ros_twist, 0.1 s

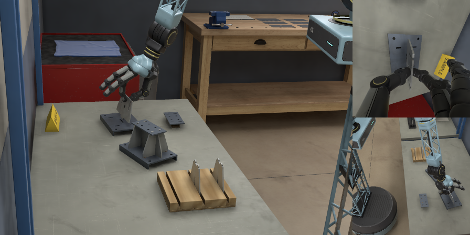R 794 -178 113, 44 10 -89, 82 37 44, 0, tips 0 -12 175, 30 97 176, 0 8 177, -30 97 176. Camera 634 1541 722, -1 -93 -37, -100 -1 5

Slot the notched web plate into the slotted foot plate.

twist: {linear: {x: 0.010, y: 0.013, z: -0.006}, angular: {x: -0.03, y: -0.02, z: 0.04}}
gripper: {position: 0.000}
thumb: {thumb_x: 0.000, thumb_y: 0.000, thumb_z: 0.000}
index: {index_x: 0.000, index_y: 0.000, index_z: 0.000}
middle: {middle_x: 0.000, middle_y: 0.000, middle_z: 0.000}
ring: {ring_x: 0.000, ring_y: 0.000, ring_z: 0.000}
